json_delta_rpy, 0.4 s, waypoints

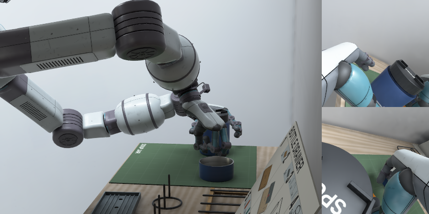R 775 -31 29, -3 -2 -100, 46 -89 1, 22, tips 25 29 132, 25 89 136, 8 54 92. L 832 142 62, -23 -92 -33, -97 25 -2, 119, tips 22 14 152, 30 -130 153, 6 -130 155. Base. Camera 419 -1517 505, 14 97 -21, 99 -15 -2

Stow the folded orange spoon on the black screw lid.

{"right": {"position": {"x": -0.5, "y": -0.9, "z": -3.5}, "rotation": {"roll": 0.0, "pitch": -0.1, "yaw": 0.0}, "thumb": {"thumb_x": -0.3, "thumb_y": -0.2, "thumb_z": 0.9}, "index": {"index_x": 0.0, "index_y": -2.5, "index_z": -0.6}, "middle": {"middle_x": 0.1, "middle_y": 0.0, "middle_z": 0.9}}, "left": {"position": {"x": -0.2, "y": -0.1, "z": 0.1}, "thumb": {"thumb_x": 0.1, "thumb_y": -0.3, "thumb_z": 0.5}, "index": {"index_x": -0.1, "index_y": 0.1, "index_z": 0.5}, "middle": {"middle_x": 0.0, "middle_y": 0.3, "middle_z": -0.1}}, "base": {"forward": 0.0, "left": -0.1, "turn_left": 0.0}}
